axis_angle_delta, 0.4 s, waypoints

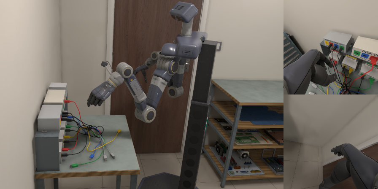R 390 -278 134, 0 0 -100, 100 0 0, 96, tips 15 -12 123, 21 106 124, 4 106 125, -13 107 122, -28 104 102. L 381 547 253, 47 -10 -88, -22 -98 0, 11, tips 15 -29 125, 15 -66 125, 6 -43 74, -10 -40 66, -21 -39 59. Base. Camera -224 1760 834, 26 -90 -36, -95 -30 8

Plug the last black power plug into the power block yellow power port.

right position: 0.0 0.0 0.0
left position: -0.6 -7.9 -2.5; rotation: 0.10 0.24 -0.97 25.4; gripper: 1.1; thumb: 0.0 0.0 0.0; index: 0.0 0.0 0.0; middle: 0.0 0.0 0.0; ring: 0.0 0.0 0.0; little: 0.0 0.0 0.0
